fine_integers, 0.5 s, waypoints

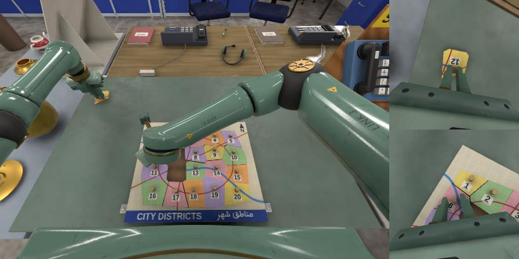R 378 136 34, 34 33 -88, 70 -71 0, 29. L 648 419 27, 17 3 -98, 17 -99 0, 11. Base. Head 0 57. Camera 161 0 500, 54 0 -84, 0 -100 0
37831,13598,3408,-26687,-10938,-6699,2893,64796,41929,2688,-30987,-2606,-2764,1094,0,0,0,-15,9950

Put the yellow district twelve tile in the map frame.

38359,12752,6416,-26753,-11000,-6644,2893,64099,41241,5576,-30840,-3543,-2747,0,-12,-1,0,-15,9947
